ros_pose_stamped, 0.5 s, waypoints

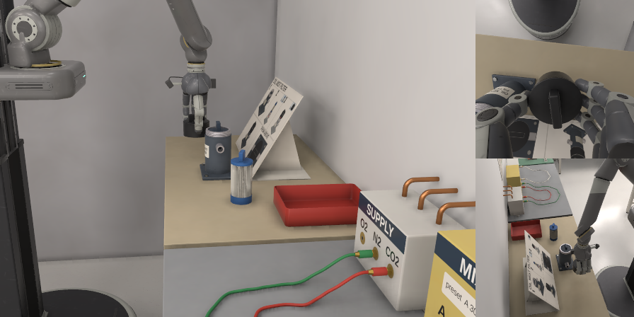R 517 144 134, 0 -1 -100, -5 100 -1, 81, tips 0 -52 176, 30 44 178, 0 52 178, -30 42 178. Base. Camera 430 -1439 508, 14 94 -30, 99 -14 2
pose: {position: {x: 0.5169, y: 0.1435, z: 0.1339}, orientation: {x: 0.026, y: -1.000, z: 0.003, w: 0.001}}
gripper: {position: 0.0810}
thumb: {thumb_x: 0.0000, thumb_y: -0.0518, thumb_z: 0.1756}
index: {index_x: 0.0303, index_y: 0.0444, index_z: 0.1779}
middle: {middle_x: 0.0000, middle_y: 0.0525, middle_z: 0.1781}
ring: {ring_x: -0.0303, ring_y: 0.0420, ring_z: 0.1777}
base: {forward: 0.0000, left: 0.0000, turn_left: 0.000}

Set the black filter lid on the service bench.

pose: {position: {x: 0.5041, y: 0.1706, z: 0.0520}, orientation: {x: -0.148, y: -0.989, z: 0.001, w: -0.002}}
gripper: {position: 0.0660}
thumb: {thumb_x: 0.0000, thumb_y: -0.0203, thumb_z: 0.1688}
index: {index_x: 0.0303, index_y: 0.0276, index_z: 0.1751}
middle: {middle_x: 0.0000, middle_y: 0.0296, middle_z: 0.1752}
ring: {ring_x: -0.0303, ring_y: 0.0274, ring_z: 0.1749}
